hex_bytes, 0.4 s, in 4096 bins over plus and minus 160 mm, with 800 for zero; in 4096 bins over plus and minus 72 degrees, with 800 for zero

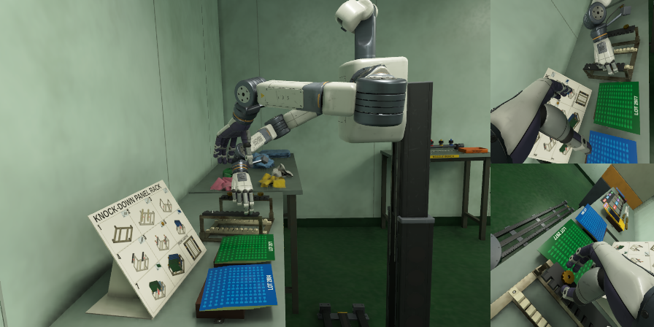R -9 384 1281, 0 100 1, 11 1 -99, 34, tips 15 22 124, 24 71 125, 6 71 125, -10 41 65, -22 38 59. L -27 161 1024, 0 100 0, 57 0 -82, 96, tips 15 12 123, 21 -106 124, 4 -106 125, -13 -107 122, -28 -104 102. Base. Camera 1336, -1 16 99, 100 5 0

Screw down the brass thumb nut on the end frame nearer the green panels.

8057FA80F80B7F42DBA6C800800800800800800800800800800800800800800800800800800800800800000800800800800800800800800800800800800800800800800800800
